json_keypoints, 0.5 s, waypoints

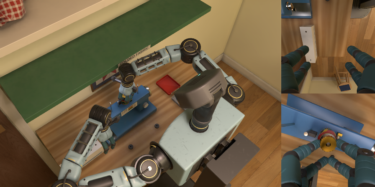R 487 -4 244, 8 -3 -100, 35 -93 5, 23, tips 18 -19 130, 19 20 131, -19 6 126, -19 -7 126. L 334 256 297, 0 8 -100, -100 0 0, 72, tips 19 44 131, 19 -44 131, -19 -45 131, -19 44 131. Base. Camera -141 444 1349, 44 -38 -81, -65 -76 0
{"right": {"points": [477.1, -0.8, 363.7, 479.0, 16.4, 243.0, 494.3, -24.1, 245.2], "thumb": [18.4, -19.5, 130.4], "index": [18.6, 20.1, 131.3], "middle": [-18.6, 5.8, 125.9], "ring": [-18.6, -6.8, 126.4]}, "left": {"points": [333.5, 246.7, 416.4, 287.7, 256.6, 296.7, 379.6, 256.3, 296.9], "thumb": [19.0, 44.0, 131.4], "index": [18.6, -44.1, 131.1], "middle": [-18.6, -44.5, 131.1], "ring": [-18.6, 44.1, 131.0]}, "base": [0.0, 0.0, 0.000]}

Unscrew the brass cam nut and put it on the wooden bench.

{"right": {"points": [485.2, -5.9, 365.2, 490.9, -16.6, 245.0, 519.1, -14.4, 249.5], "thumb": [18.4, -5.7, 125.8], "index": [18.6, -1.8, 122.4], "middle": [-18.6, 0.4, 123.0], "ring": [-18.6, 0.2, 123.7]}, "left": {"points": [332.9, 246.7, 416.3, 287.6, 256.6, 296.4, 379.7, 256.4, 296.9], "index": [18.6, -44.2, 131.1], "middle": [-18.6, -45.2, 131.1], "ring": [-18.6, 44.3, 131.1]}, "base": [0.0, 0.7, 0.001]}
